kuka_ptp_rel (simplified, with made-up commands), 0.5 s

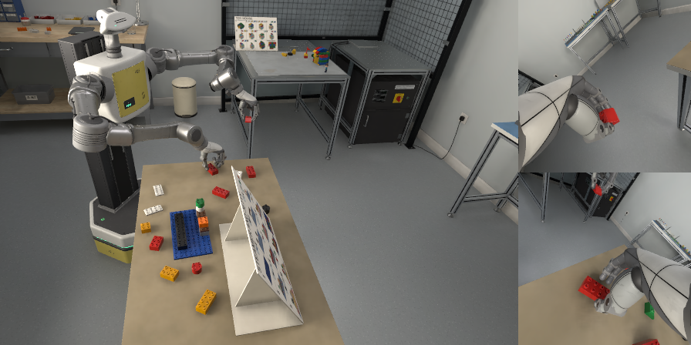R joints 76 64 -83 117 77 -39 15, 619 -132 35, 0 0 -100, 51 86 0, 40, tips 14 23 134, 25 79 135, 7 79 135, -11 44 71. L joints 68 67 -69 127 49 -90 99, 625 254 97, 0 0 -100, -92 -39 0, 25, tips 15 -29 133, 26 -70 135, 7 -70 135, -11 -47 60. Torso joints 602. Base. Camera 1192 -1178 884, -26 76 -59, 93 37 7

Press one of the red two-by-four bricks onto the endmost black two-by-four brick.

R: PTP_REL {A1 0.34, A2 -0.26, A3 -1.78, A4 -0.31, A5 -0.94, A6 1.42, A7 0.55}
R: GRIP(26.0)
R: SET_thumb({thumb_x -0.4, thumb_y 1.8, thumb_z 0.0})
R: SET_index({index_x 0.0, index_y -5.9, index_z 0.0})
R: SET_middle({middle_x -0.1, middle_y -5.9, middle_z 0.0})
L: PTP_REL {A1 0.33, A2 0.11, A3 0.22, A4 0.03, A5 0.49, A6 -0.17, A7 -0.16}
L: GRIP(9.9)
SET_torso({t1 -3.7})
